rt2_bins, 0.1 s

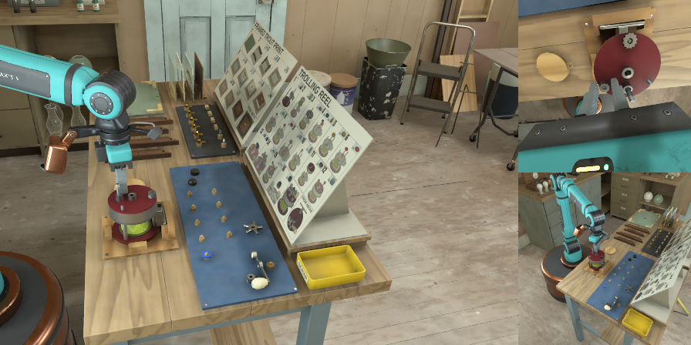R 422 -367 110, 0 0 -100, -25 -97 0, 24. Camera 113 -1252 742, 53 65 -54, 80 -60 6

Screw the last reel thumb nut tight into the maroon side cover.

0 128 128 132 128 128 130 183
